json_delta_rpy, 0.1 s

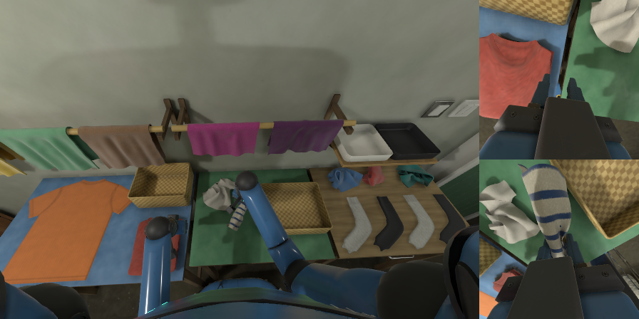R 456 -45 922, 9 0 -100, -53 -85 -5, 30. L 380 234 897, 34 -1 -94, 0 -100 1, 37. Base. Head -3 52. Camera 106 -4 1684, 62 -3 -78, -5 -100 0

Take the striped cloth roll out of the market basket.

{"right": {"position": {"x": 0.5, "y": 5.4, "z": -1.0}, "rotation": {"roll": 0.1, "pitch": 0.0, "yaw": -3.2}, "grip": 0.26}, "left": {"grip": 0.40}}
